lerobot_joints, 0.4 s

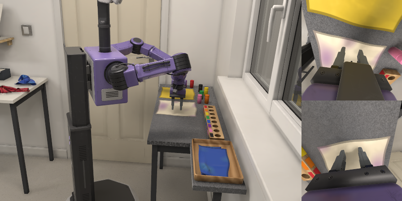R joints 106 16 59 94 -54 -76 27, 481 -29 845, 0 -1 -100, -90 44 0, 40. L joints 100 28 62 81 80 82 -92, 568 144 845, 0 0 -100, 90 -44 0, 40. Torso joints 715. Base. Camera -254 -1511 1515, 33 87 -36, 94 -35 2
{"right_j1.pos": 105.9, "right_j2.pos": 16.1, "right_j3.pos": 59.3, "right_j4.pos": 93.5, "right_j5.pos": -53.5, "right_j6.pos": -75.6, "right_j7.pos": 26.8, "right_grip.pos": 42, "left_j1.pos": 100.3, "left_j2.pos": 27.8, "left_j3.pos": 62.1, "left_j4.pos": 80.6, "left_j5.pos": 80.1, "left_j6.pos": 82.3, "left_j7.pos": -91.5, "left_grip.pos": 43, "t1.pos": 715.3, "forward.pos": 0.0, "left.pos": 0.0, "turn_left.pos": 0.0}

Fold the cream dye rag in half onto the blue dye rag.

{"right_j1.pos": 103.4, "right_j2.pos": 15.1, "right_j3.pos": 57.7, "right_j4.pos": 92.4, "right_j5.pos": -56.5, "right_j6.pos": -72.6, "right_j7.pos": 26.3, "right_grip.pos": 42, "left_j1.pos": 97.6, "left_j2.pos": 27.4, "left_j3.pos": 61.7, "left_j4.pos": 79.7, "left_j5.pos": 79.3, "left_j6.pos": 79.6, "left_j7.pos": -90.3, "left_grip.pos": 43, "t1.pos": 715.3, "forward.pos": 0.0, "left.pos": 0.0, "turn_left.pos": 0.0}
